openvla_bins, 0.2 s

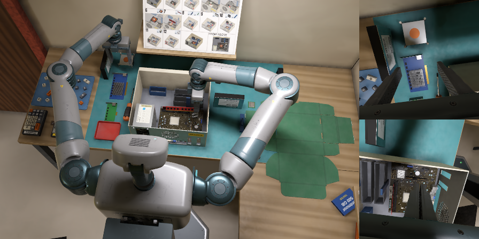R 78 -50 1567, 0 58 82, -10 81 -57, 2. L -301 -303 1740, 1 46 89, 100 8 -5, 85. Base. Camera 2401, -1 -45 -89

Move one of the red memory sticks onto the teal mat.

148 150 102 107 125 129 1 128 128 128 128 128 128 170 128 128 128
